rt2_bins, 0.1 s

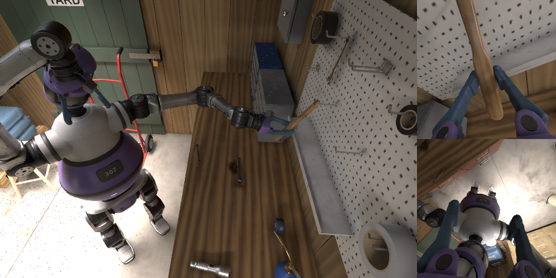R 307 7 640, 0 1 -100, 0 -100 -1, 100. L 641 630 422, 72 67 -19, 65 -74 -16, 26. Camera 945 -69 1061, -53 46 -71, 66 75 -1

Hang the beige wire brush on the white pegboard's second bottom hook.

0 128 128 128 128 128 128 0 133 124 127 123 121 132 254
